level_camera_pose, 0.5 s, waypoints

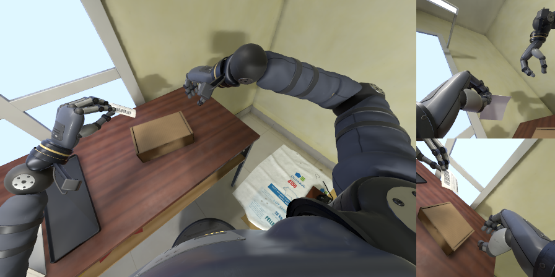R -42 308 388, -20 96 20, -72 -28 64, 24, tips 15 27 124, 21 66 125, 4 67 126, -12 67 122, -28 69 109. L -282 291 307, 41 37 83, -19 93 -32, 0, tips 16 -42 123, 21 -53 125, 4 -55 124, -12 -53 121, -28 -51 109. Base. Head -16 54. Camera 1406, 0 81 59, 100 0 0
R490577347480596520428472564024t500500500i500500500m500500500r500500500l500500500 L430573327541537583481593468000t500500500i500500500m500500500r500500500l500500500 B500500500 E500500

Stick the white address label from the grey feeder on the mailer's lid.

R478596358489599509417486553025 L439599333524532592486595471000t501494498i499507497m500502499
